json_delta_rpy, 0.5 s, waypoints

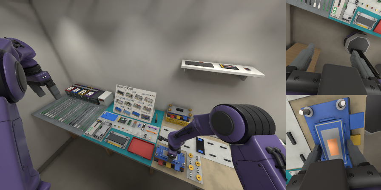R 440 -106 51, 0 0 -100, -99 15 -1, 67. L 416 569 468, 0 0 -100, 0 -100 0, 94. Base. Camera 135 18 764, 78 17 -60, 21 -98 0

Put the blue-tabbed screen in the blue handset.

{"right": {"position": {"x": 11.9, "y": -20.4, "z": 56.2}, "rotation": {"roll": -0.1, "pitch": 0.5, "yaw": 7.8}}, "left": {"position": {"x": 0.0, "y": -0.1, "z": 0.0}}, "base": {"forward": 0.0, "left": 0.0, "turn_left": -0.1}}
